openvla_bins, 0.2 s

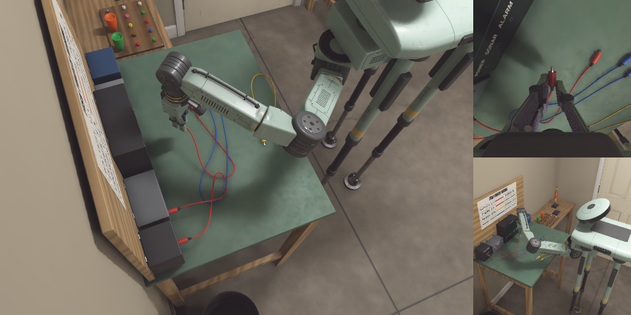R -166 -107 1167, -5 43 90, 48 -78 40, 12. Base. Camera 1105, 6 -44 -90

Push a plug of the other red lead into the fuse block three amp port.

128 159 113 129 111 93 0 128 128 128
